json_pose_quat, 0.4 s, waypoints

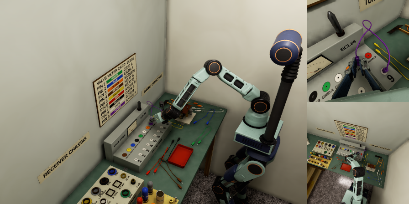R 643 253 115, 70 -24 -67, -31 -95 1, 11. Base. Camera -159 1411 1226, 47 -68 -56, -83 -56 0
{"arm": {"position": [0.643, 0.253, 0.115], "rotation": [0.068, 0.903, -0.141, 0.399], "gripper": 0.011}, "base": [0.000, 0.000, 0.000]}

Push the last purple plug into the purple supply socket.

{"arm": {"position": [0.642, 0.253, 0.104], "rotation": [0.068, 0.904, -0.141, 0.399], "gripper": 0.000}}
